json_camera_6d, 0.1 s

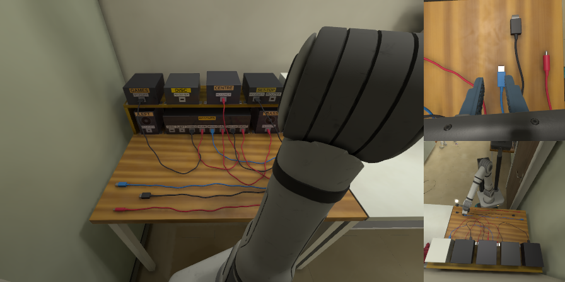R 351 100 634, 37 68 63, 6 66 -75, 28. Base. Head -21 41. Camera 1359, 0 -76 -66
{"arm": {"position": [0.351, 0.100, 0.634], "rotation": [0.925, -0.322, -0.202, 0.064, 0.657, -0.751], "gripper": 0.028}, "base": [0.000, 0.000, 0.000], "head": [-0.371, 0.715]}

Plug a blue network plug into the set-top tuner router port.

{"arm": {"position": [0.335, 0.120, 0.637], "rotation": [0.927, -0.285, -0.245, 0.003, 0.658, -0.753], "gripper": 0.028}, "base": [0.000, 0.000, 0.000], "head": [-0.370, 0.715]}
